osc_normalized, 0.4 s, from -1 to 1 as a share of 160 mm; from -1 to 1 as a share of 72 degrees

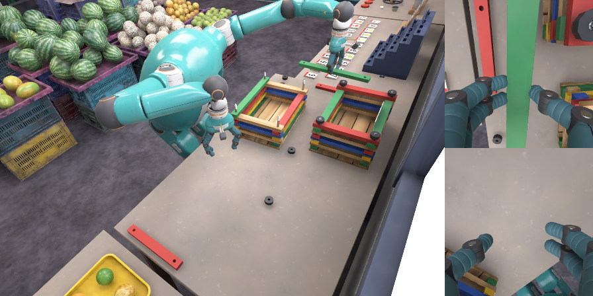R 384 -374 939, -2 0 -100, -78 -63 1, 61, tips 0 -40 145, 12 39 146, -12 39 146. L 622 220 957, 1 1 -100, -21 -98 -1, 22, tips 0 20 145, 12 -20 146, -12 -19 146. Base. Camera 745 -940 1585, -39 61 -69, 89 45 -10

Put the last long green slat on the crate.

[-0.072, -0.594, -0.142, 0.000, 0.002, 0.159, 0.02, 0.000, 0.000, 0.000, 0.000, 0.000, 0.000, 0.000, 0.000, 0.000, -0.083, -0.299, 0.359, -0.003, 0.004, -0.219, 0.89, 0.000, 0.000, 0.000, 0.000, 0.000, 0.000, 0.000, 0.000, 0.000, 0.000, 0.000, 0.000]
